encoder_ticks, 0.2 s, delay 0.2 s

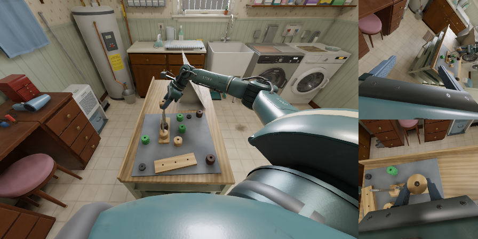R joints 68 48 -69 68 -77 64 -53, 603 -268 156, 27 52 -81, 90 -45 1, 41. L joints -15 55 58 123 -83 93 9, 355 414 347, 65 -41 -64, -23 -91 35, 110. Torso joints 481. Base. Head -32 44. Camera 99 -44 572, 61 -38 -70, -54 -84 0
2821,2598,1258,2825,1170,2776,1445,41,1883,2677,2711,3451,1102,3101,2152,110,481,0,0,2048,1679,2551

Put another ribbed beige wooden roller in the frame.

2812,2595,1258,2820,1169,2769,1438,35,1883,2677,2711,3451,1102,3101,2152,110,481,0,0,2048,1680,2551
